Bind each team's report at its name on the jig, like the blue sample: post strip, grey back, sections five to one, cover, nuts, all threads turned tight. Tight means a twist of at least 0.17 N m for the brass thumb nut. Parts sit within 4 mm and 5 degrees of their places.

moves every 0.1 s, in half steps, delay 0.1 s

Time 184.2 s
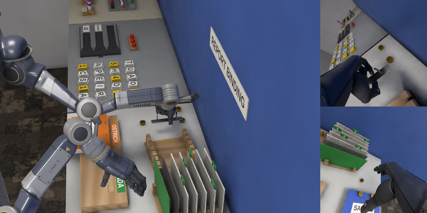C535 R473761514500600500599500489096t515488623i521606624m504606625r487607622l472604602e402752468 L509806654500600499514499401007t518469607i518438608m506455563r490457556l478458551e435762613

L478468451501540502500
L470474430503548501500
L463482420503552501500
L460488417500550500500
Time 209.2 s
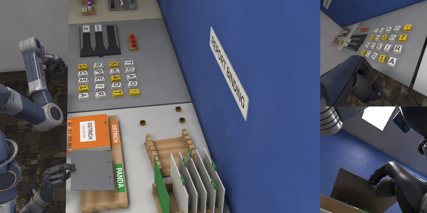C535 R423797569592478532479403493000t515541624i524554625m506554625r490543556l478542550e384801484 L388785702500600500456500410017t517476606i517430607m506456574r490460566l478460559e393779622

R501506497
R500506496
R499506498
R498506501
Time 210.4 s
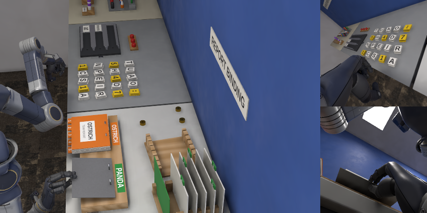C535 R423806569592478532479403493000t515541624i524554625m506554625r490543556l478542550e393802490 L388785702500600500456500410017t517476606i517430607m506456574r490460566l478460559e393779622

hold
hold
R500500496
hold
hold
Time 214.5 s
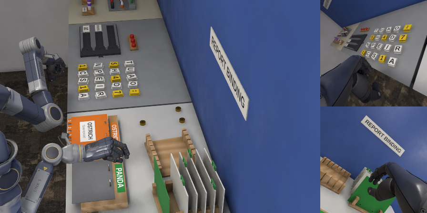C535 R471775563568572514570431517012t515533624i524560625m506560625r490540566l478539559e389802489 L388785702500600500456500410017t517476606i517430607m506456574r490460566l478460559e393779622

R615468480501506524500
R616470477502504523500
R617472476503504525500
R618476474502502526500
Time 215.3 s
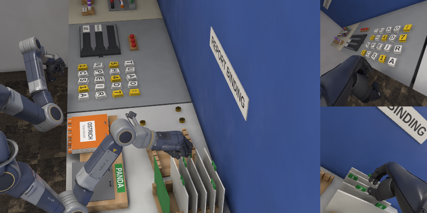C535 R521765554537592515591461515012t515533624i524560625m506560625r490540566l478539559e430788514 L388785702500600500456500410017t517476606i517430607m506456574r490460566l478460559e393779622

R596514469509488531500
R564522476509486527500
R532526484509488518500
R511518490
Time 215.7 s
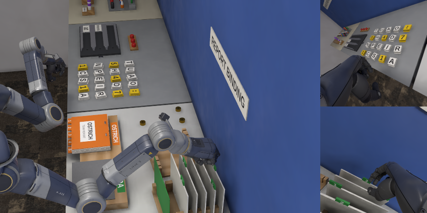C535 R538769549516596523595479522012t515533624i524560625m506560625r490540566l478539559e446774514 L388785702500600500456500410017t517476606i517430607m506456574r490460566l478460559e393779622

R500504496501498502500
hold
R499500498
R499506498
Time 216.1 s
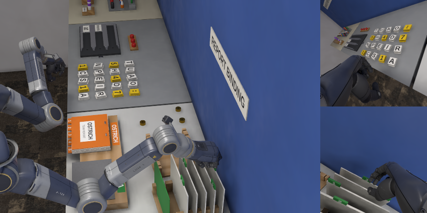C535 R538770548514596524595480524012t515533624i524560625m506560625r490540566l478539559e447773513 L387785702500600500456500410017t517476606i517430607m506456574r490460566l478460559e393779622

R499518498503500501500
R499530498
R499534498
R499532498
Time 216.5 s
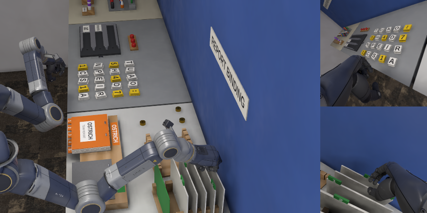C535 R538775548513596525595481524012t515533624i524560625m506560625r490540566l478539559e446775513 L388785702500600500456500410017t517476606i517430607m506456574r490460566l478460559e393779622

R497528499
R497520499
R499512498
R499506498
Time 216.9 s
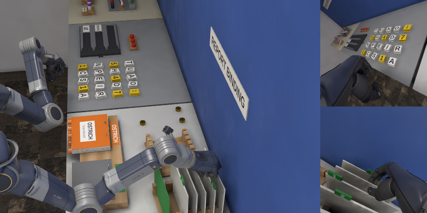C535 R538780549513596525595481524012t515534624i524560625m506560625r490540566l478539559e443778512 L388785702500600500456500410017t517476606i517430607m506456574r490460566l478460559e393779622

hold
R498502496
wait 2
Rt499504500i500495500m500495500
hold
Rt500504500i500494500m500495500
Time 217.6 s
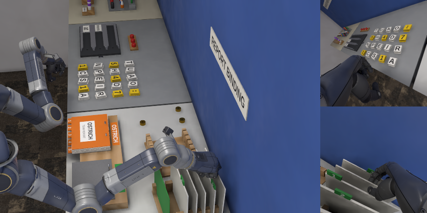C535 R538781548513596525595481524009t515535624i524559626m506559625r490540566l478539559e443778512 L387785702500600500456500410017t517476606i517430607m506456574r490460566l478460559e393779622

Rt500504500i500494500m500495500
Rt500502499i499498499m500499499
Rt501511496i498495497m500495497r500500499l501500499
Rt502520492i497492496m499492495r500500497l501500497
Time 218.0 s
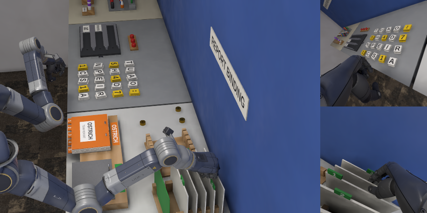C535 R538781548513596525595481524001t515537625i525554626m506554626r490540566l478539559e443778512 L388785702500600500456500410017t517476606i517430607m506456574r490460566l478460559e393779622

R499496498t503524490i497489495m499490495
R497494499t503522491r500500497
R497490499i498488495m499489495r500500497l501501497
R499484498
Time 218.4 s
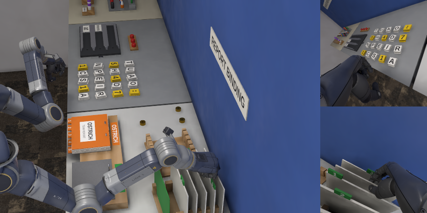C535 R538781548513596525595481524000t515540624i523554625m506554625r490540563l479539557e443778512 L388785702500600500456500410017t517476606i517430607m506456574r490460566l478460559e393779622

R499472498r500500497
R498462496t503522490r500501497l500500498
R498450496
R499438498
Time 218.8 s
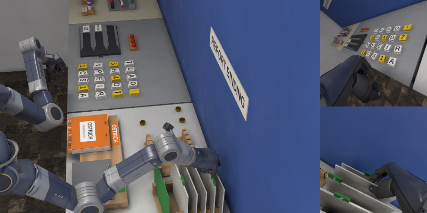C535 R539776548513596525595481524000t515540624i524554625m506553625r490540560l479540554e445776512 L388785702500600500456500410017t517476606i517430607m506456574r490460566l478460559e393779622

R497426499r500501498l500501498
R497416499
R498410496
R495406498501504497500r499501499l500501499
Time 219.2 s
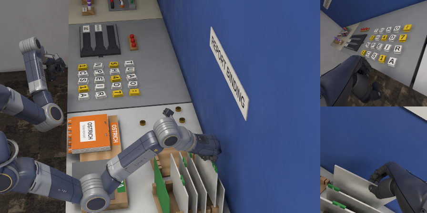C535 R539761548513596525595481524000t515540624i524554625m506553625r490541557l479541552e451768514 L388785702500600500456500410017t517476606i517430607m506456574r490460566l478460559e393779622

R487402502502512490500
R474404506501518479500
R452410515503522470500
R426424522502522463500
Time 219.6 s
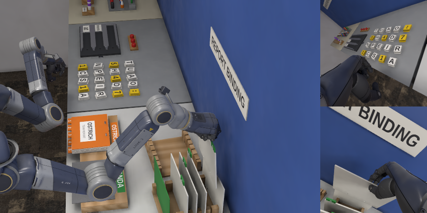C535 R537740549523594525595473516000t515540624i524554625m506553625r490542556l478542551e454760517 L388785702500600500456500410017t517476606i517430607m506456574r490460566l478460559e393779622

R407448528500520460500
R394472529499518461500
R387494528499514461500
R383512526498510463500
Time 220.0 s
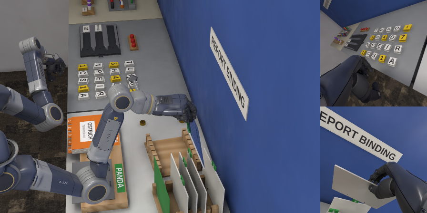C535 R519727555552583519584446501000t515540624i524554625m506553625r490542556l478542551e446770521 L387785702500600500456500410017t517476606i517430607m506456574r490460566l478460559e393779622

R383528524499508465500
R383538521497506466500
R386546518495504467500
R390554516496502469500
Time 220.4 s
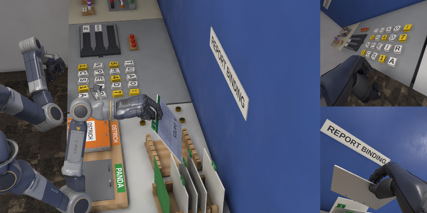C535 R495731560574566514567425497000t515540624i524554625m506554625r490542556l478542551e429787518 L387785702500600500456500410017t517476606i517430607m506456574r490460566l478460559e393779622

R391560513497500470500
R392564510497500470500
R395568509498500472500
R398572510498498472500
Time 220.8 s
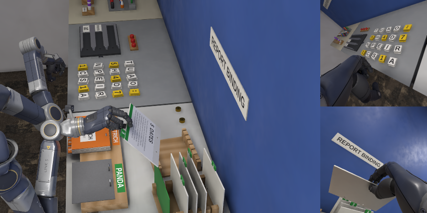C535 R471743563587547512547412498000t515540624i524554625m506554625r490542556l478542551e407800504 L387785702500600499456500410017t517476606i517430607m506456574r490460566l478460559e393779622

R400576509498496472500
R402578505498494472500
R403582503498494472500
R407586501498492472500t502521491m499489493r500501499
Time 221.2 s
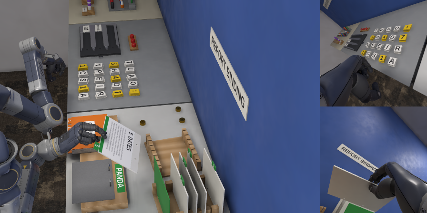C535 R450757565595528514528404500000t515540624i524554625m506554626r490542556l478542551e388802486 L387785702500600499456500410017t517476606i517430607m506456574r490460566l478460559e393779622

R411590499499490471500
R419594497500488473500
R428596495500484473500
R441592493502482472500
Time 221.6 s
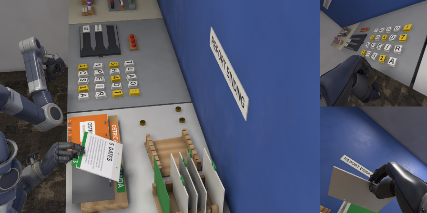C535 R431775566597507521508400500000t514540624i524554625m505554625r490543556l478542551e380799475 L387785702500600500456500410017t517476606i517430607m506456574r490460566l478460559e393779622

R465576492502482477500
R487554495502484486500
R496528497501492493500
hold
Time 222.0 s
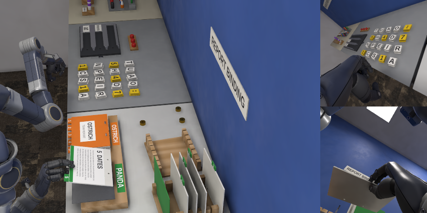C535 R423790565594491534491400498000t514540623i524554625m504554625r490543556l478542551e380799474 L388785702500600500456500410017t517476606i517430607m506456574r490460566l478460559e393779622

hold
R500506496503500501500
R502512495509502500500
R503516496511502499500
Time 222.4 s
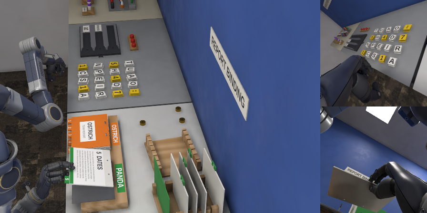C535 R423792565593490535490401497000t514540623i524554625m504554625r490543556l478542551e380799474 L387785702500600500456500410017t517476606i517430607m506456574r490460566l478460559e393779622

R503514496510502497500
R501510497506500499500
R501508497
R498508496
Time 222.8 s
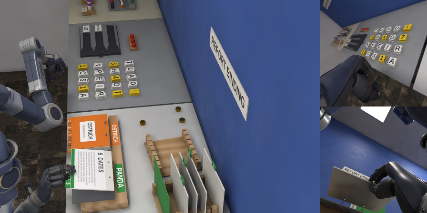C535 R423795565593487533489401491000t514541623i524554625m504554625r490543556l478542551e383800478 L388785702500600500456500410017t517476606i517430607m506456574r490460566l478460559e393779622

R498508496
R500508496
R500506496
R499504498
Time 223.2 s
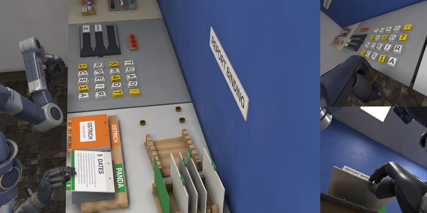C535 R423797565593487533490401490000t514541623i524554625m504554625r490543556l478542551e383800478 L387785702500600500456500410017t517476606i517430607m506456574r490460566l478460559e393779622

R499506503
R498512501
R498520496
R500524496
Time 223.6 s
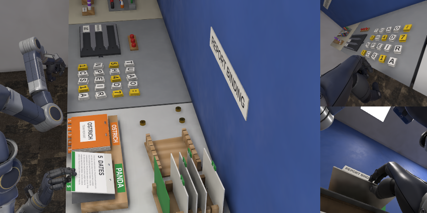C535 R423799565593487533490401490000t514541623i524554625m504554625r490543556l478542551e384801480 L387785702500600500456500410017t517476606i517430607m506456574r490460566l478460559e393779622

R500524496t503520491i496487494m501488493
R499514498
hold
hold
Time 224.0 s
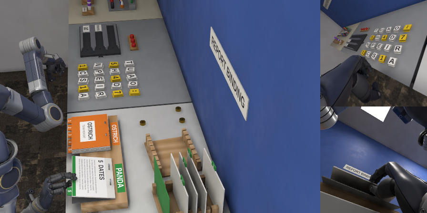C535 R423803565593487533489401490000t514540623i522554625m507554625r490543556l478542551e386801482 L388785702500600500456500410017t517476606i517430607m506456574r490460566l478460559e393779622

Ri499488495m498489494
Rt502516494i499491497m498492496
R498500496t501505498i500497499m499497499
R496500497t500499500i499501500m501501500
